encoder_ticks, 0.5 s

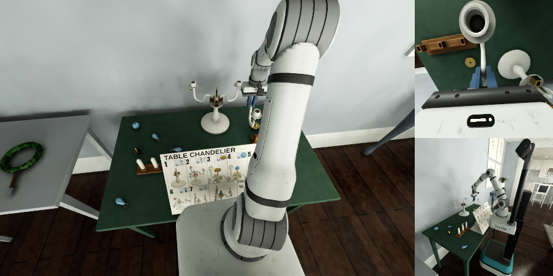R joints 19 32 100 -1 49 -11, 571 -181 991, -2 -1 -100, 13 99 -1, 11. Torso joints 545. Base. Head -10 54. Camera -4 137 1568, 58 -11 -81, -18 -98 0
2266,2414,3185,2036,2601,1919,11,545,0,0,2048,1931,2658

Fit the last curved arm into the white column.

2117,2438,3115,2047,2651,2085,0,546,0,0,2048,1931,2658
